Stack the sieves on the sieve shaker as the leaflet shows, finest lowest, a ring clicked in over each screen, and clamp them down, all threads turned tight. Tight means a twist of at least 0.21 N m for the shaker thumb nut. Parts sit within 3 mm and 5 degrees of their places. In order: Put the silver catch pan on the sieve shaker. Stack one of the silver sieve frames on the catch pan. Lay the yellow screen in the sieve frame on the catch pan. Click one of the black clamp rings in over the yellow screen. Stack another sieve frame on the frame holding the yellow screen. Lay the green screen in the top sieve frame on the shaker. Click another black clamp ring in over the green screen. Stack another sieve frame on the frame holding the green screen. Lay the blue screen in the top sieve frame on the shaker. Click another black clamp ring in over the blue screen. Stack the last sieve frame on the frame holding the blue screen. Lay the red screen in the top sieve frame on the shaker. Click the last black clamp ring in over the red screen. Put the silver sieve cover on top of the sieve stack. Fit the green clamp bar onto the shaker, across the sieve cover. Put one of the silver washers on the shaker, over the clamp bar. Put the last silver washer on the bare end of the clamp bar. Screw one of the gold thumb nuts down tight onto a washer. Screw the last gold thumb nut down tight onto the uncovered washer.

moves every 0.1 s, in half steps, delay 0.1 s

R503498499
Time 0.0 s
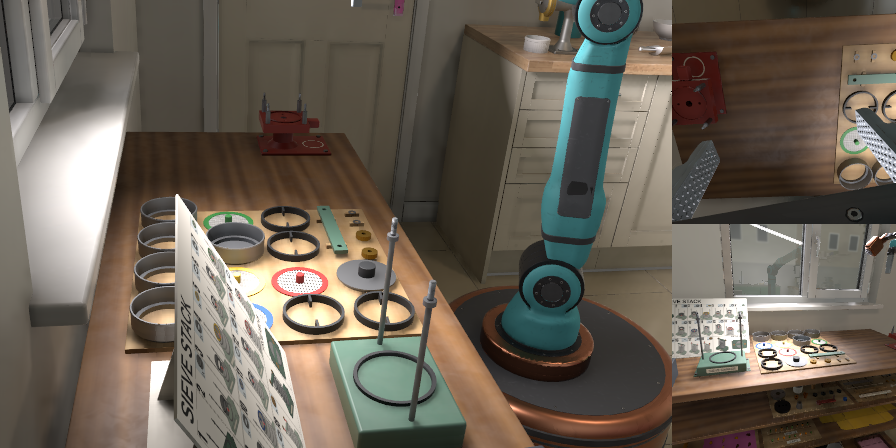C526 R510559631500600500537500407110

R501504491
R494516478500498500500
R484536456500496500500
R472556436500492500500
R465572417500492500500
R461580408500490500500
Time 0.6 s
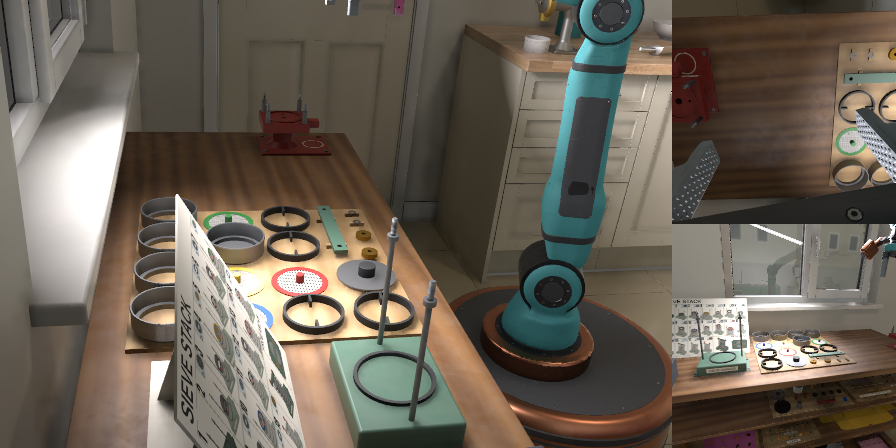C526 R508564626500600500538500408110

R459584403499490502500
R457586402499490502500
R456588401499490502500
R456588401499490502500
R456588401499490502500
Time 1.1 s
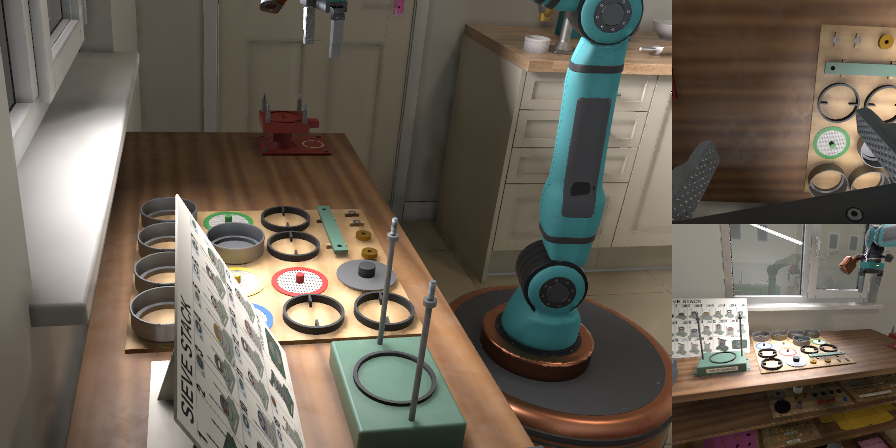C526 R499582606500600501545500411110

R458588400499490502500
R458588400499490502500
R456588401498488499500
R456588401498488499500
R456586401497490501500
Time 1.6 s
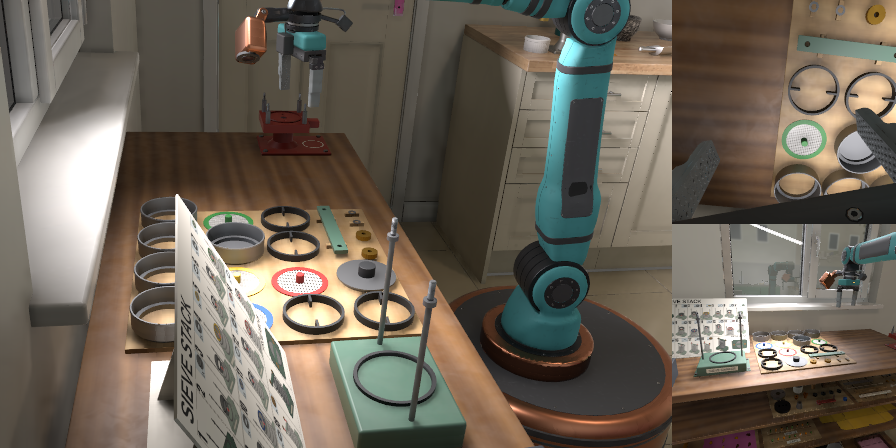C526 R489601586500600501551501414110

R456588401499490502500
R457586402499490502500
R456588401499490502500
R456588401499490502500
R456588401499490502500
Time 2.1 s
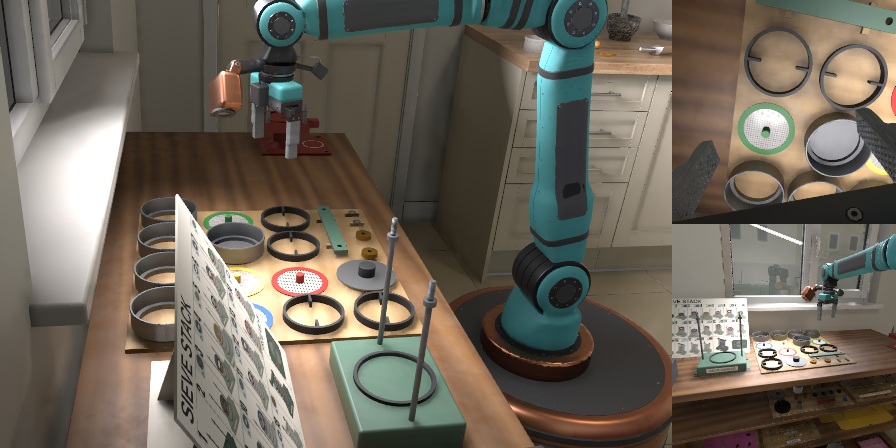C526 R479620565500600501558500418110

R455588402500490500500
R457584406498490499500
R460580410497490501500
R467566425497492501500
R476550442499494502500
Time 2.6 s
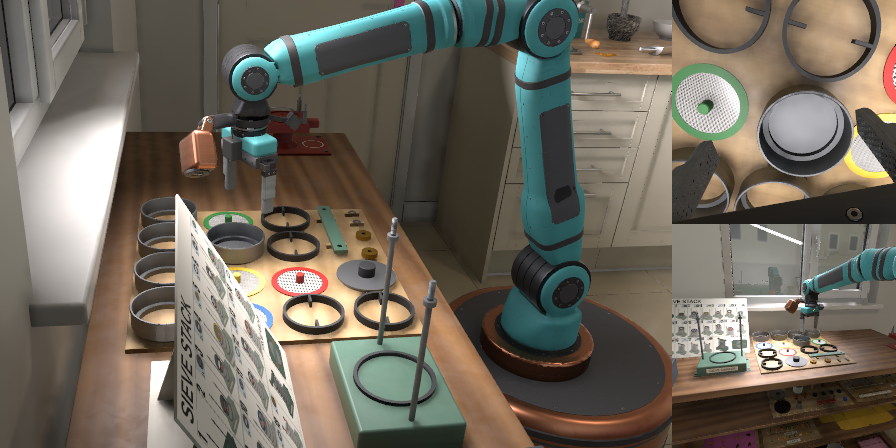C526 R470638545501600501564500423110

R485528466499496502500
R494514483
hold
hold
hold
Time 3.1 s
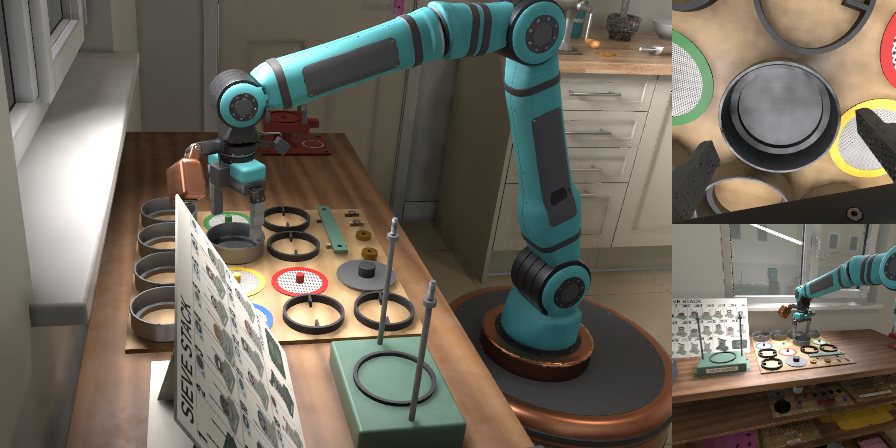C526 R466646537500600500566500425110

hold
hold
R503496502
R503494502
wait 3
R502500501
R501510503
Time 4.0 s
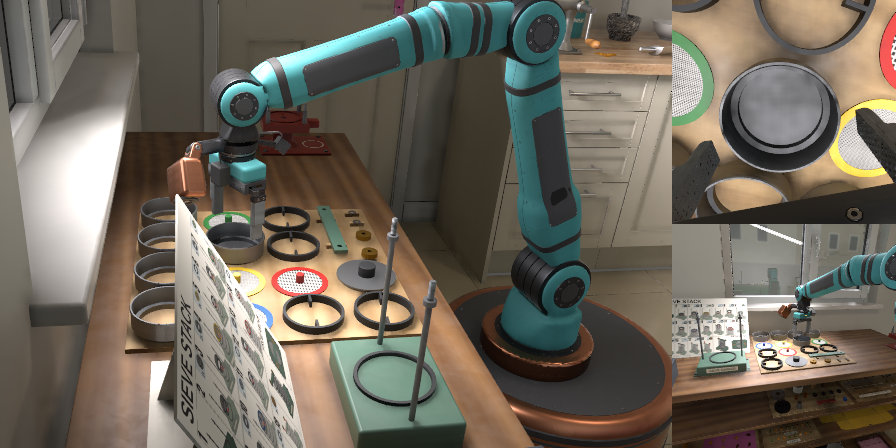C526 R466645537500600500566500425110

R499522506
R499536506
R500542504
R502542501
R503534499
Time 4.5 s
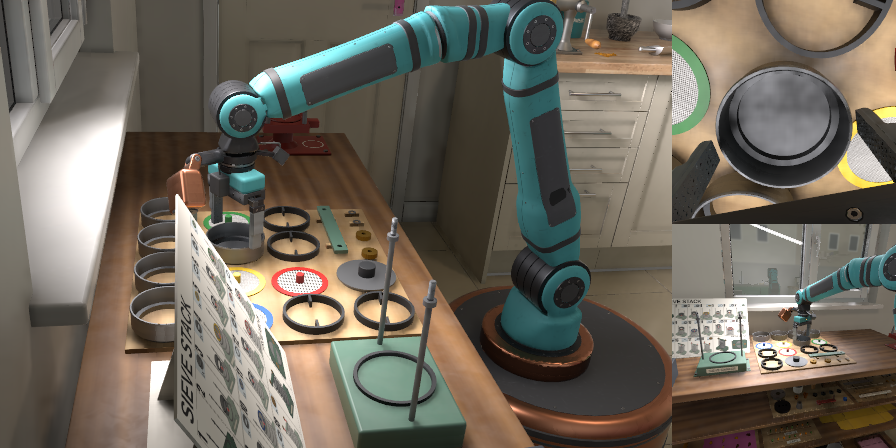C526 R466651538500600500566500425110

R503522499
R502508501
hold
hold
R502498501500500500487
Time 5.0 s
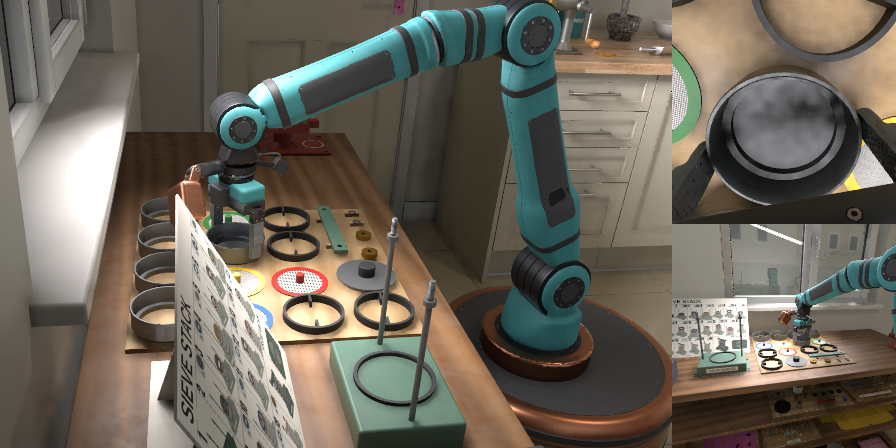C526 R466655538500600500566500425110

hold
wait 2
R503492499
R503480499
R502462501
R502444501
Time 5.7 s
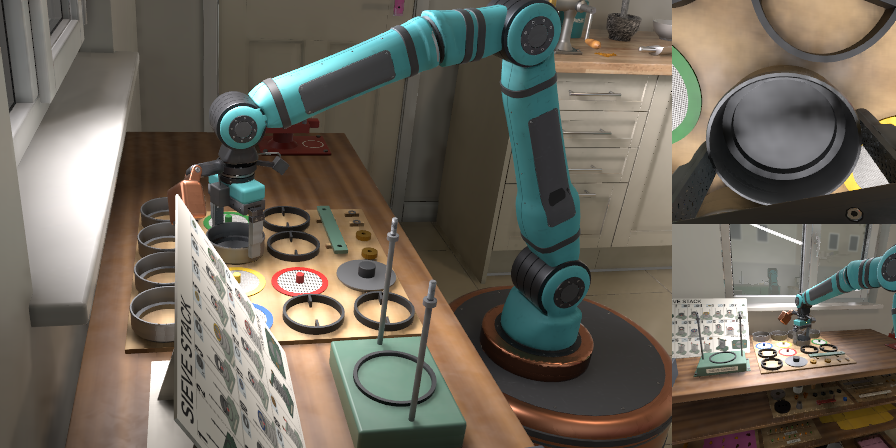C526 R466655538500600500566500425105

R502440501
R502448501
R500464500
R500478500
hold
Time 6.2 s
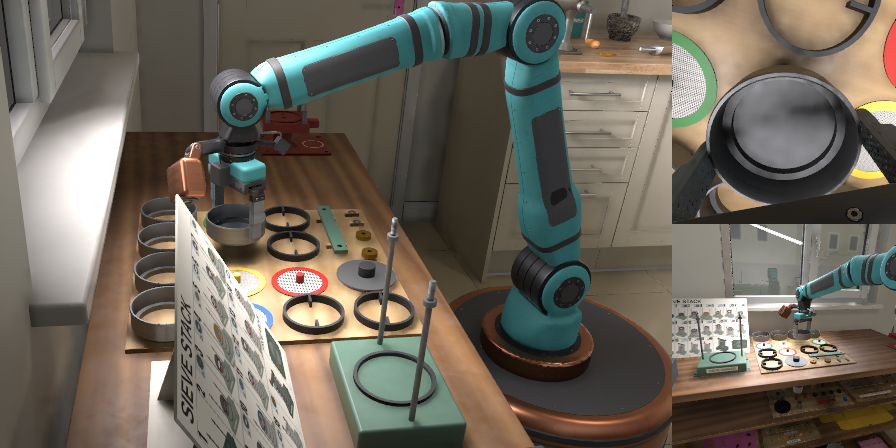C526 R466645538500600500566500425105

hold
hold
R511488488
R519476474
R535454451500498500500
R548438433
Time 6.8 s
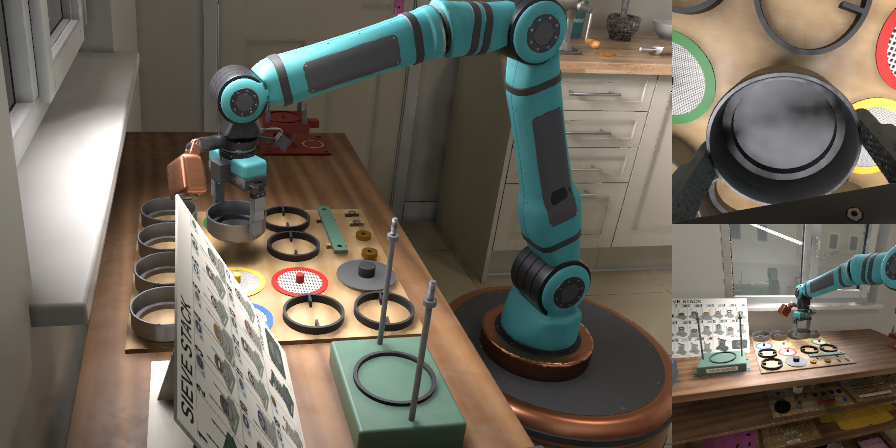C526 R467643536500600500566500425105

R557426417500496500500
R562422409
R564420405500496500500
R567418404
R566416406498496499500
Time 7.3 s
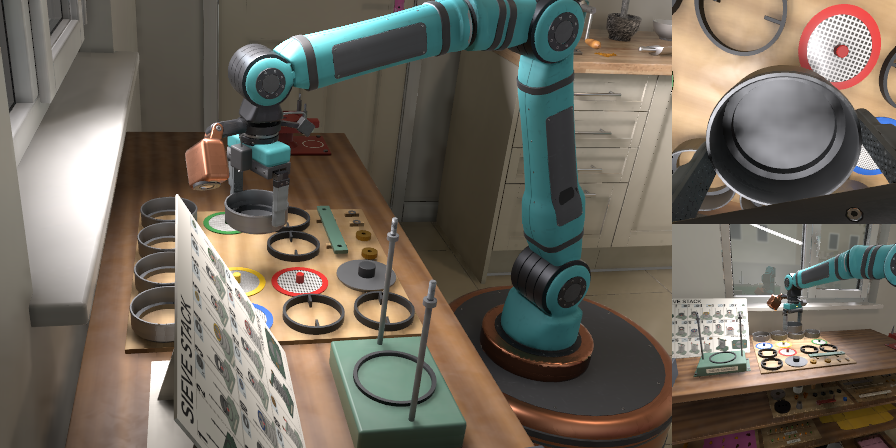C526 R478629520500600501568501426105

R566416406
R564418405498496499500
R564418405
R566418406500496500500
R566416406
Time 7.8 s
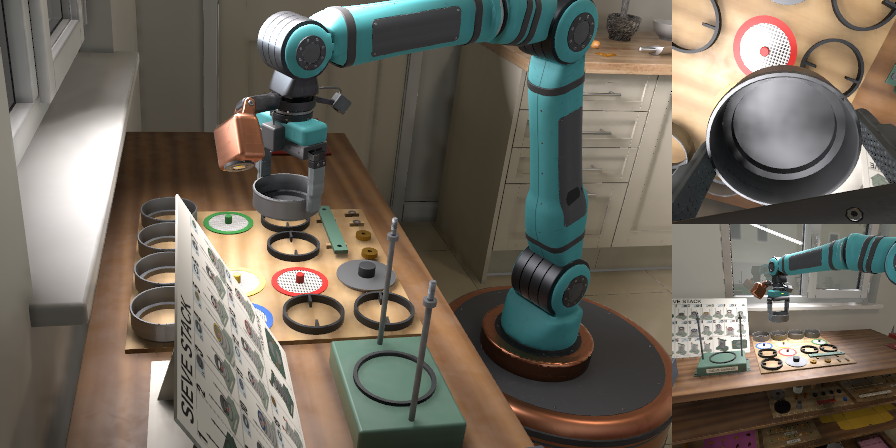C526 R491612500500600500569500428105

R566418406498496499500
R565420403
R568428403498496499500
R570436399
R574448395500496500500
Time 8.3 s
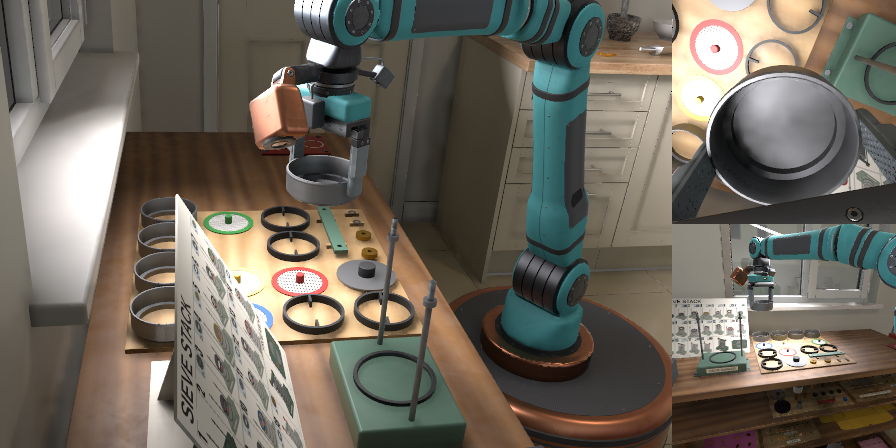C526 R504596479500600500571500430105

R575458391
R576472389
R577484387498496499500
R577498390
R575516393498496499500
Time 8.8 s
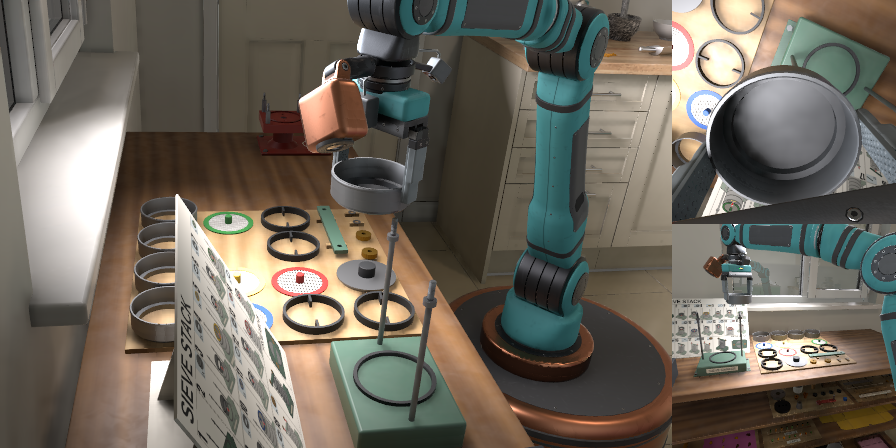C526 R520588456500600501572501431105

R560550417
R542588443
R521618475
R509630492
R503634502
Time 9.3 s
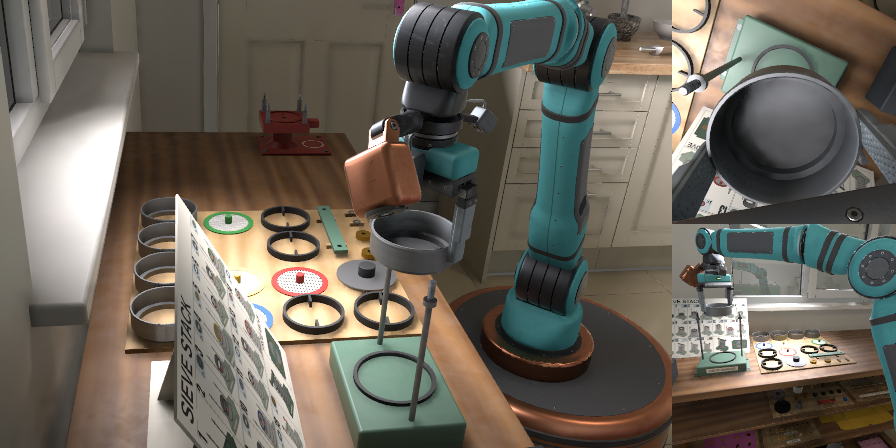C526 R531601439500600500574500432105

R501634503
R500628504
R501618503
R501592503
R502564504
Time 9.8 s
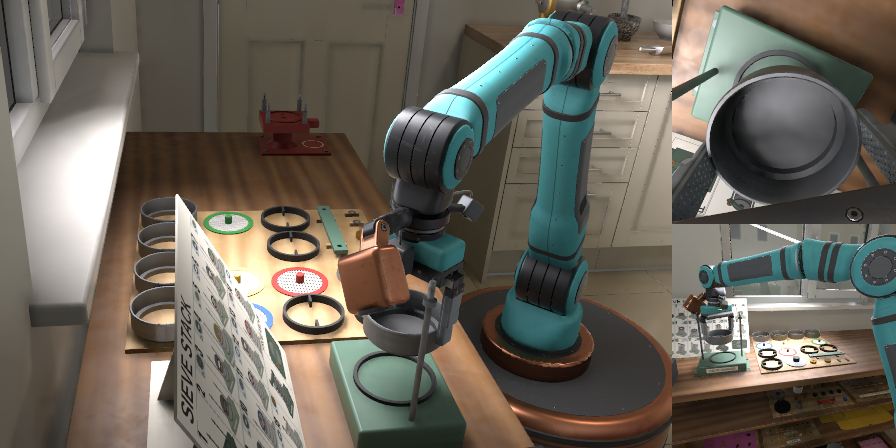C526 R531629439500600500574500432105

R501532503
hold
R501500503
hold
hold
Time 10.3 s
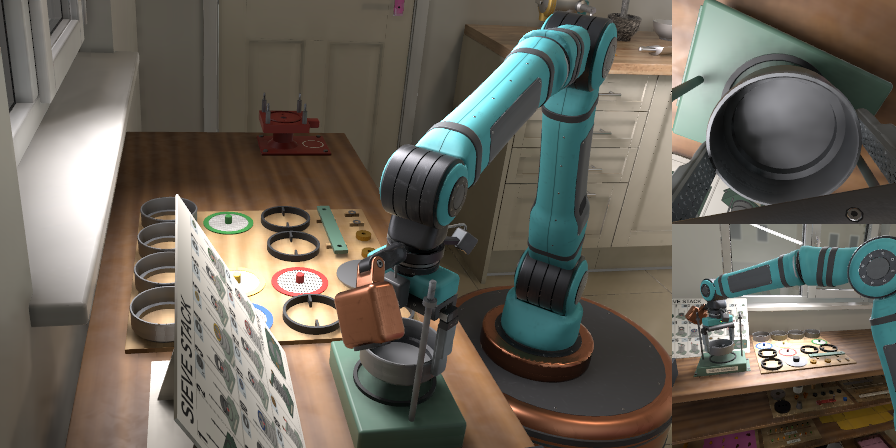C526 R531638439500600500574500432105

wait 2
R499510506
R496522511
R496532511
R498530508
R501526505
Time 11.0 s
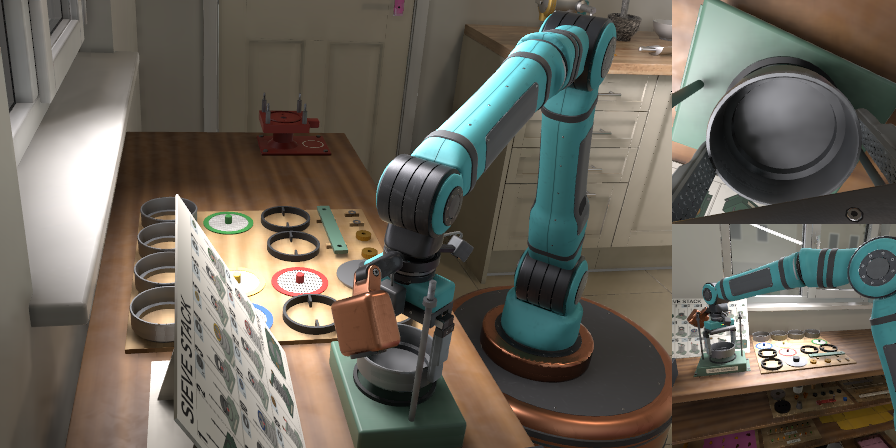C526 R531642440500600500574500432105

R502524504
hold
hold
hold
R501500503500500500510
hold
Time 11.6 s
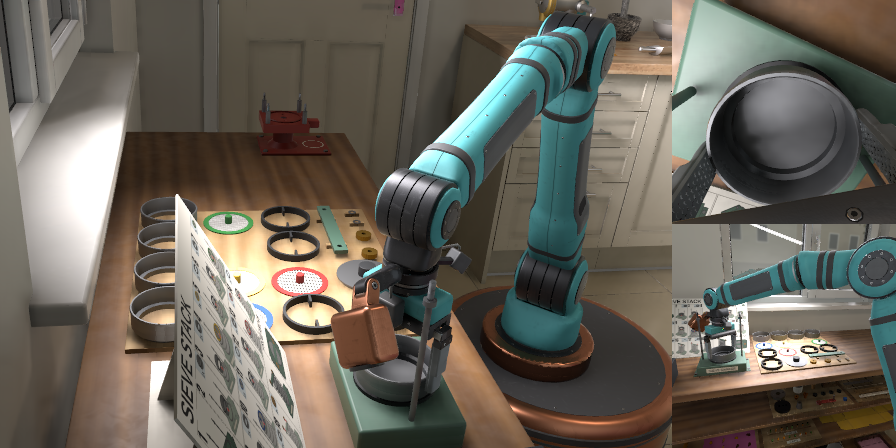C526 R531646440500600500574500432105

hold
hold
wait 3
R502478501
R502454501
R502416501
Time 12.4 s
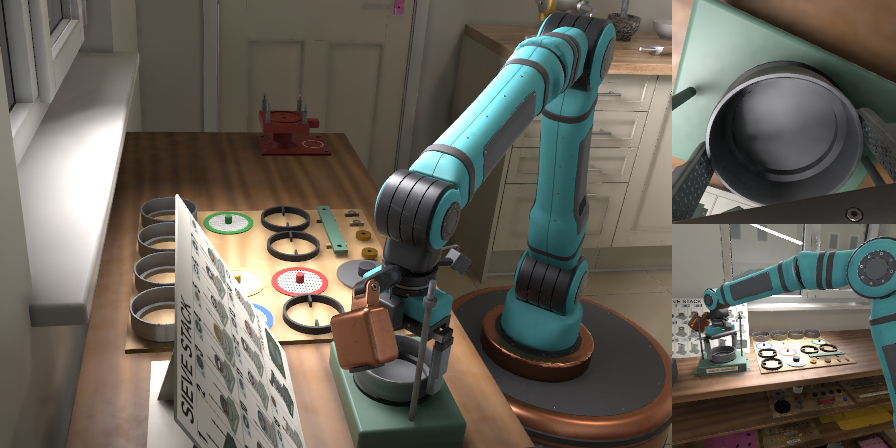C526 R531646440500600500574500432110

R501388503
R501366503
R501356503
R497352505500498500500
R490356510500494500500
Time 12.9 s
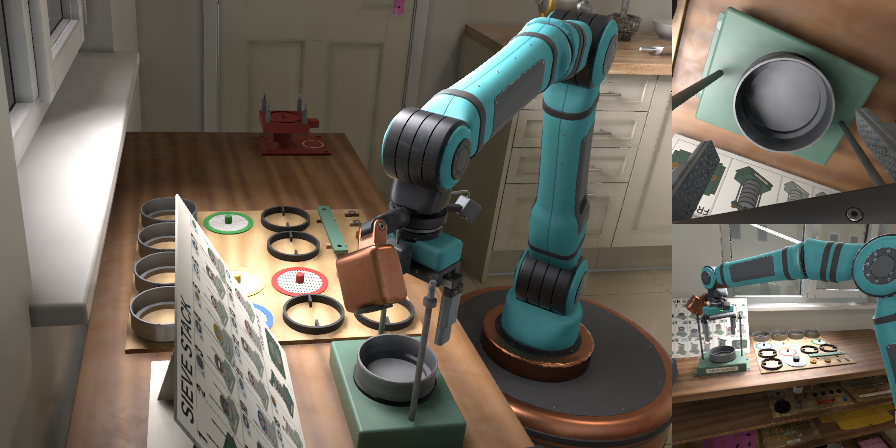C526 R531624440500600500574500432110

R468370528500484500500
R445392544500472500500
R420432563501460498500
R407468573501454498500
R401500579500450500500
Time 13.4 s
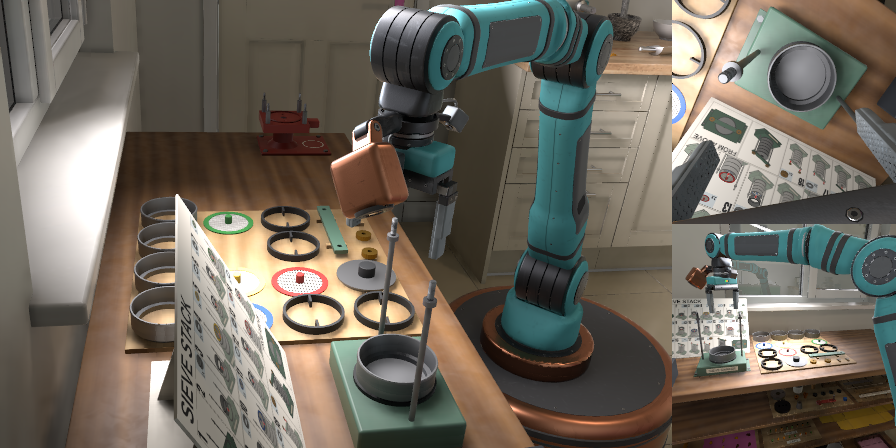C526 R523599446500600500582500443110

R399516583500450500500
R401526584501448503500
R403534585502450501500
R403544585502450501500
R404552586500450500500
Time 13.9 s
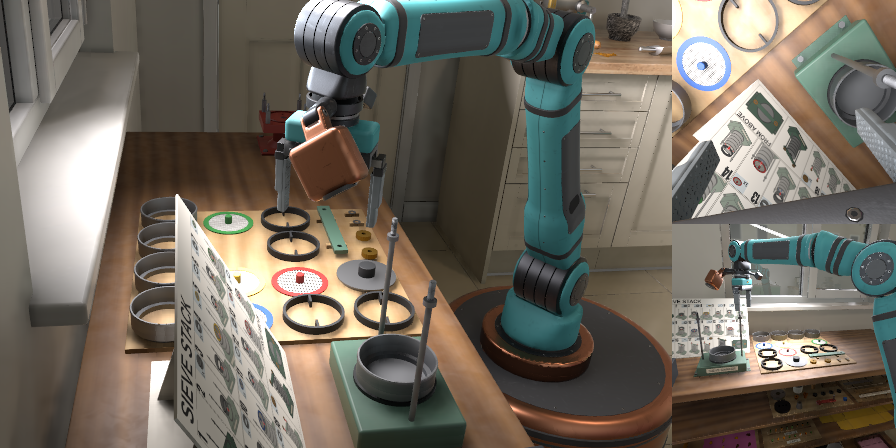C526 R502602462500600500597500477110

R403560588500450500500
R406564587500450500500
R405568589500450500500
R406570587499450502500
R407570585499450502500
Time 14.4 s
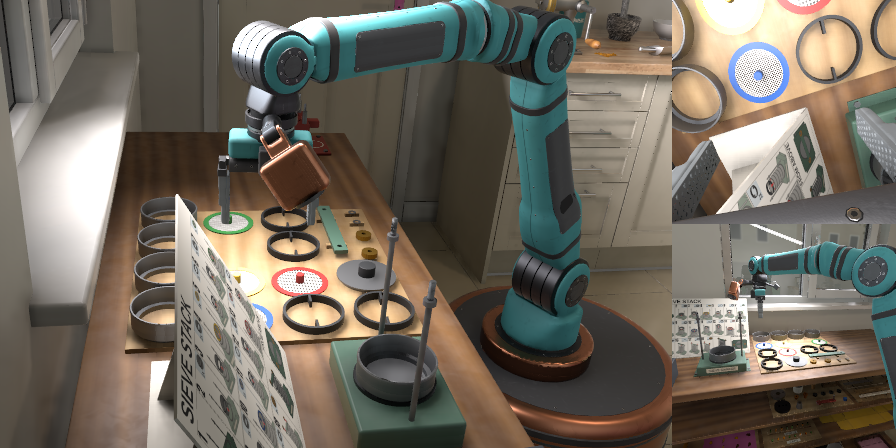C526 R482615480501600500599499513110

R407568581501452503500
R410566573502454501500
R410566564502454501500
R413566554500456500500
R416564549500458500500
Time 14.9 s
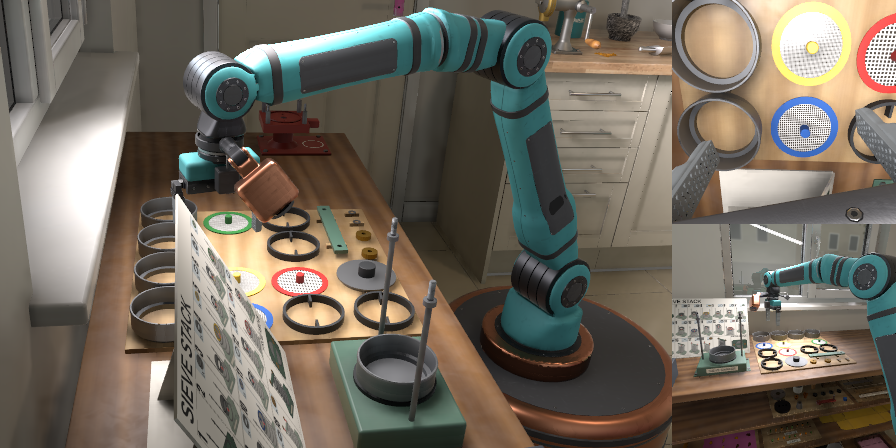C526 R463630496500600500588500547110

R419562541500462500500
R422558536500464500500
R434550527502470501500
R450538519502478501500
R472520509501486503500
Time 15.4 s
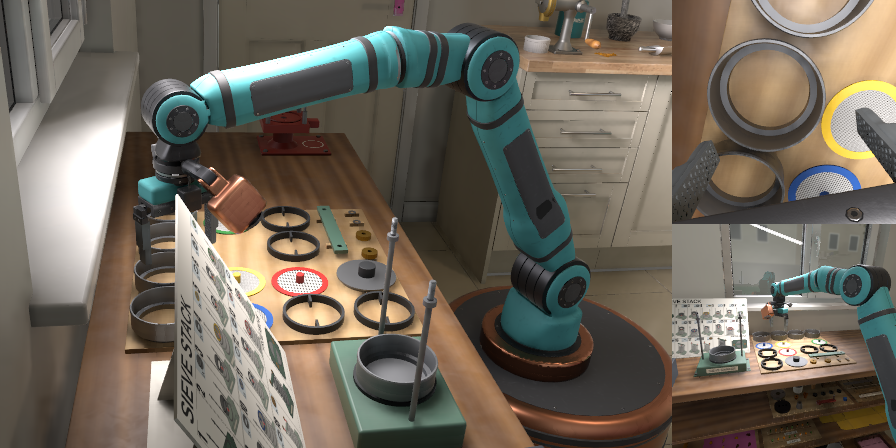C526 R446643505501600500572500570110

hold
R498500503
hold
hold
hold
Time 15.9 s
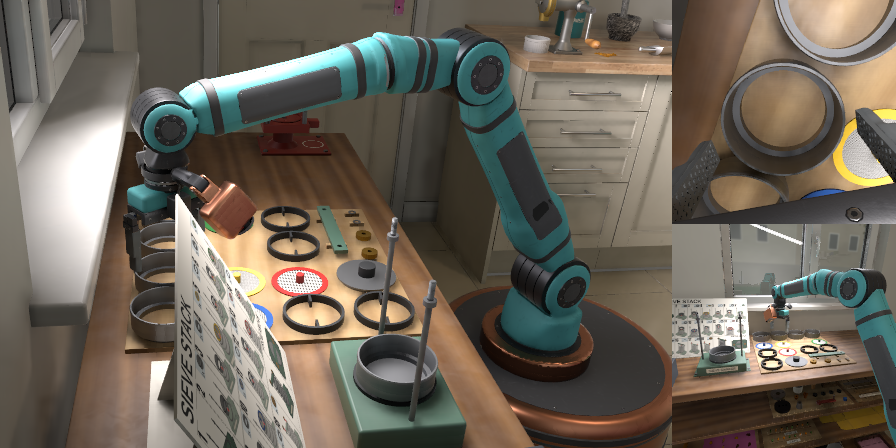C526 R442646506500600500567500574110

R502508501
R502520501
R501534503
R499540502
R499536502
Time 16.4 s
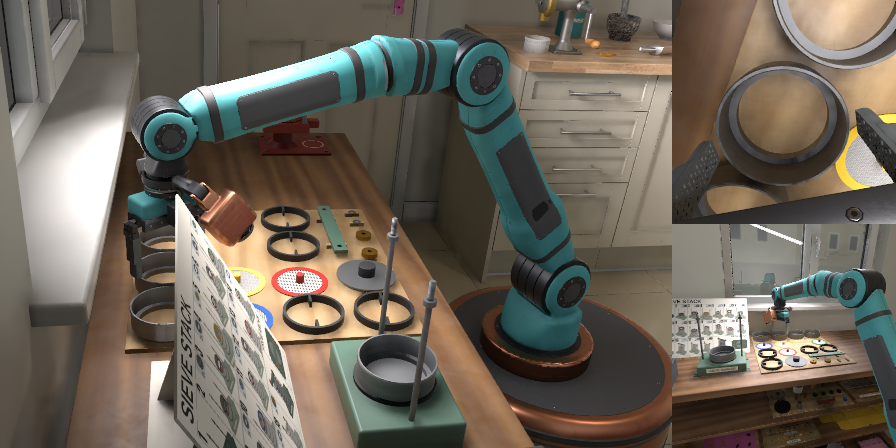C526 R442650506500600500567500574110

R502530501
hold
R502506501
hold
R502498501498500499487
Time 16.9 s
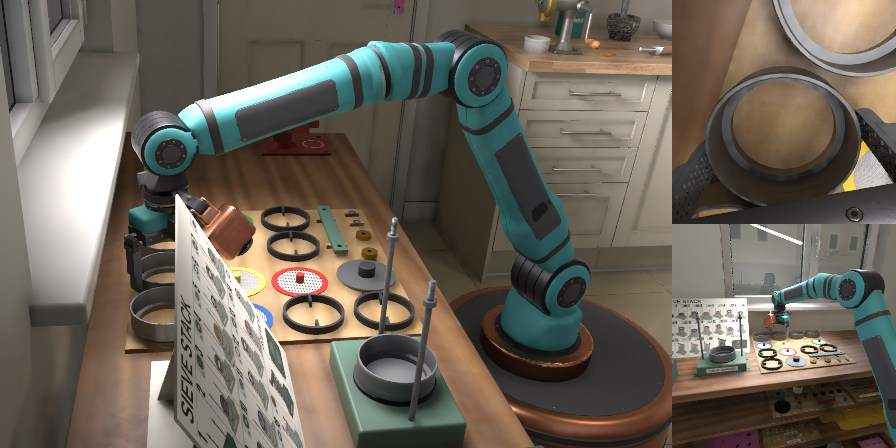C526 R442655506499600500567500574110

hold
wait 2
R502496501
R502484501500500500490
R502470501
R502448501
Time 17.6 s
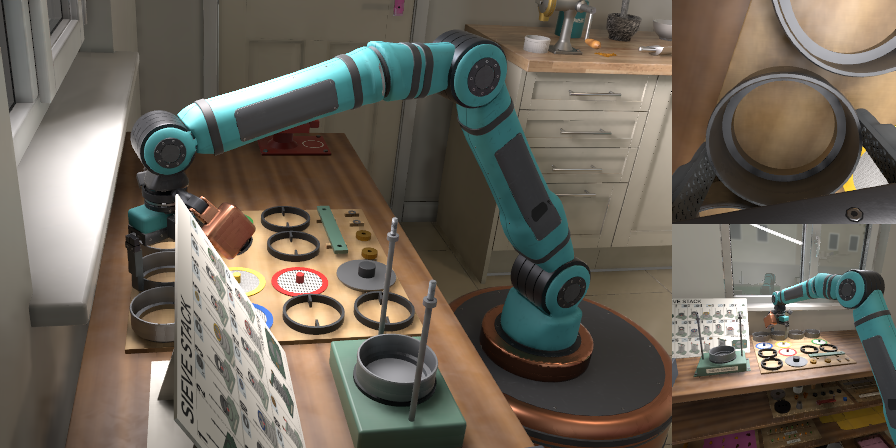C526 R442655506500600500567500574105

R502434501
R502436501
R502448501
R502470501
hold
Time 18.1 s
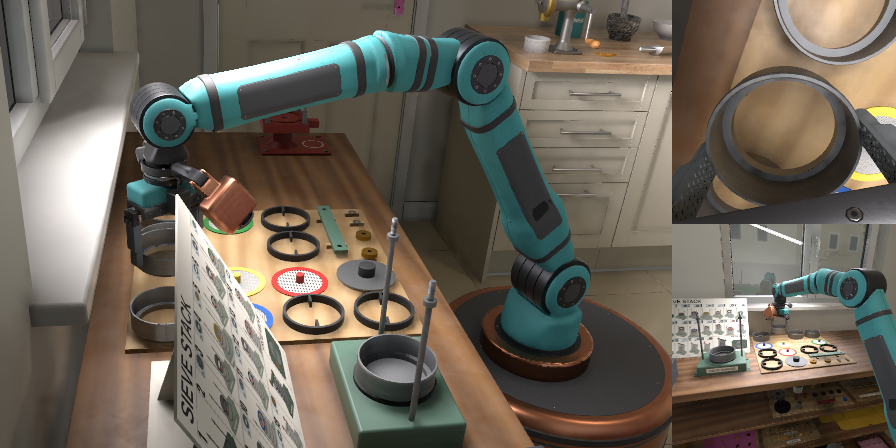C526 R442644506500600500567500574105

hold
hold
R515486495
R534474485
R561454470
R584438458500498500500
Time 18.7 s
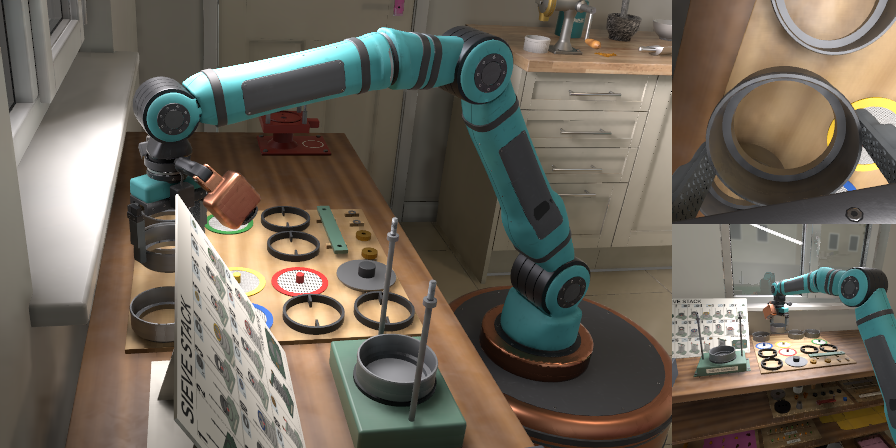C526 R444641504500600500567500574105

R598426446500496500500
R605420438
R605418434500494500500
R602418432501494498500
R599416428500492500500
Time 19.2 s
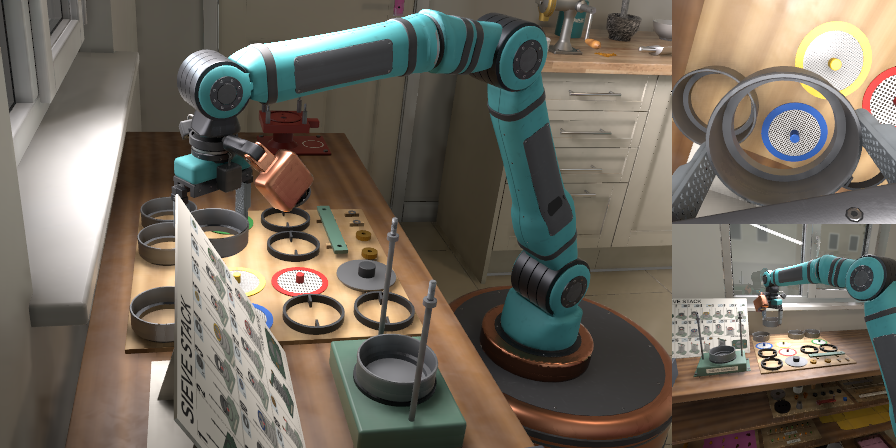C526 R465626492499600500565500576105

R597416424498492499500
R593414419498492499500
R592416417498490499500
R587416414500490500500
R588416412500490500500
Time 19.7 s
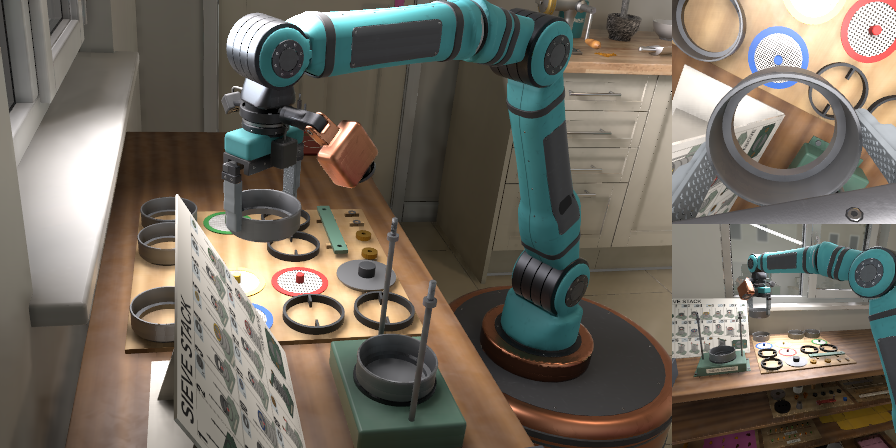C526 R484609475500600500561500579105

R589420413500490500500
R595426416499490497500
R602436418498492499500
R610444420498492499500
R617456424
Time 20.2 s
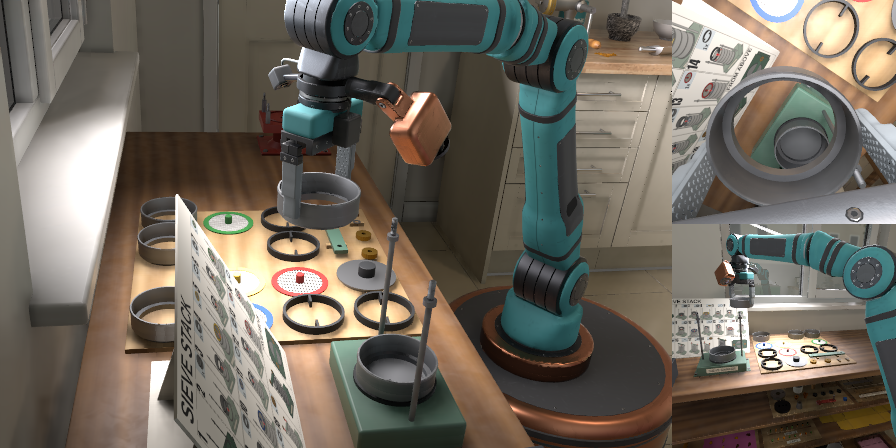C526 R503594457500600500555500583105

R623472427500494500500
R616506435
R605544443498496499500
R574590460
R545620478
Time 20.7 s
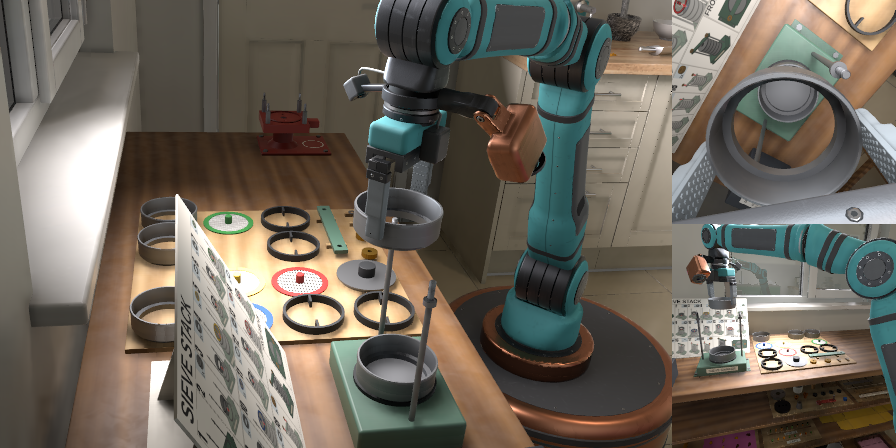C526 R527595442499600501552500585105

R517638494
R506642501
R502638504
R502626504
R502600504
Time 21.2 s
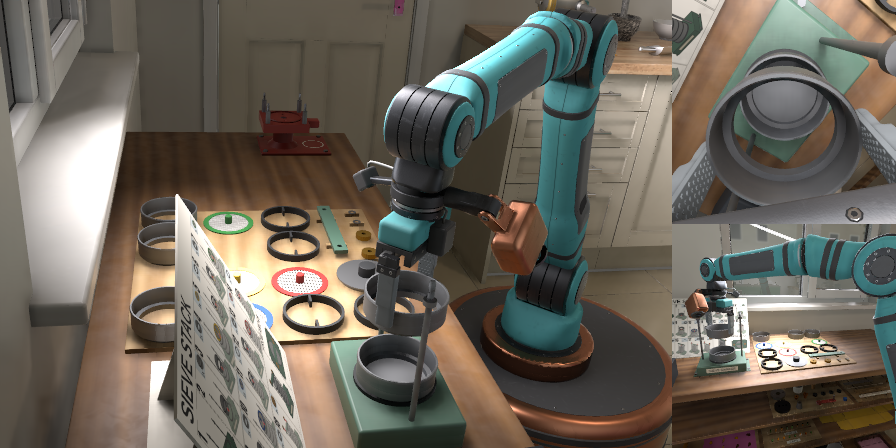C526 R531623440500600500552500585105

R501570503
R501538503
hold
hold
hold
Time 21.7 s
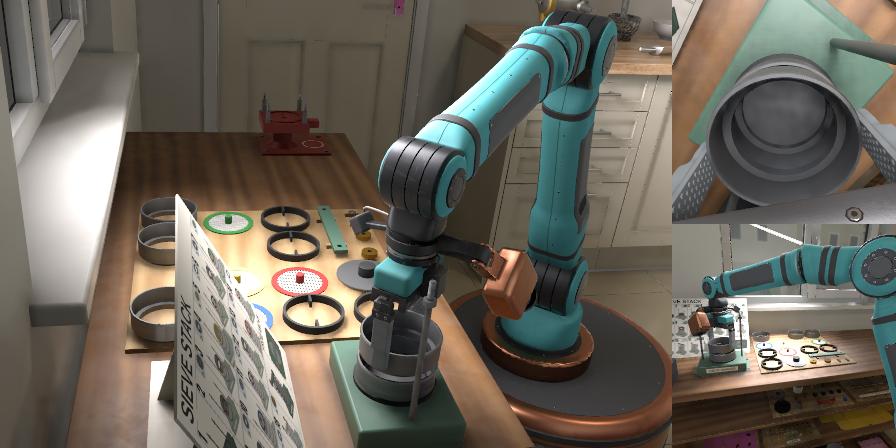C526 R531636440500600500552500585105

hold
hold
R501502503
R501510503
R501516503
R501516503
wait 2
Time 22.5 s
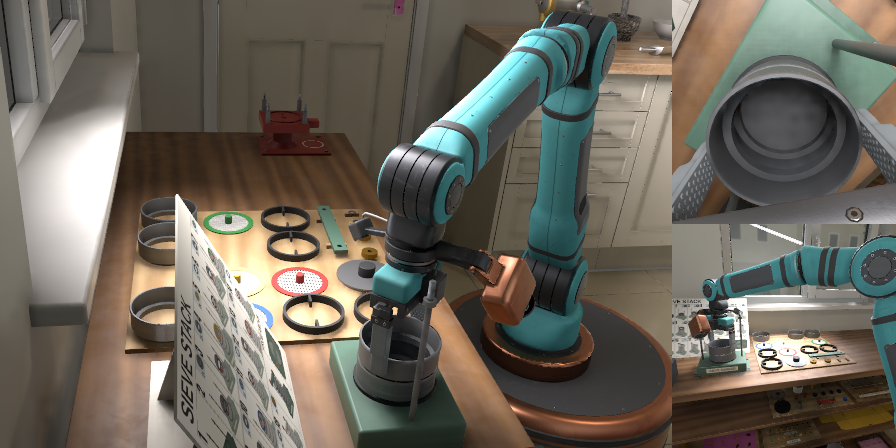C526 R531639440500600500552500585105

hold
R500500500500500500510
hold
hold
hold
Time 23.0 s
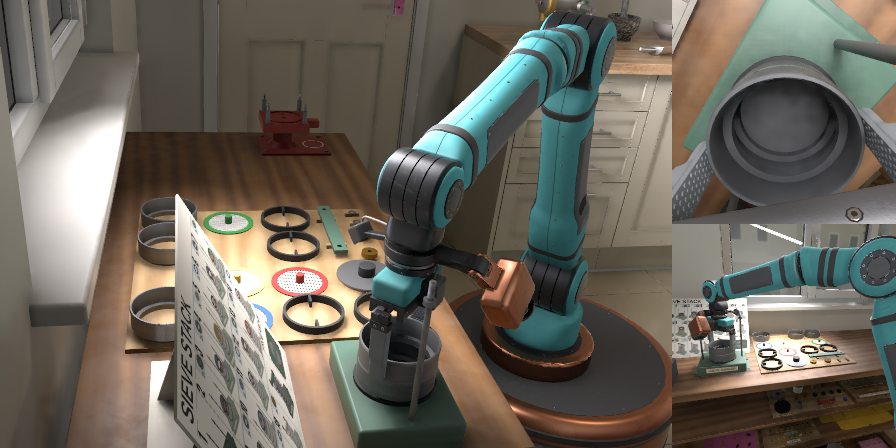C526 R530639440500600500552500585110

hold
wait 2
R501480503
R501458503
R501424503
R502396504
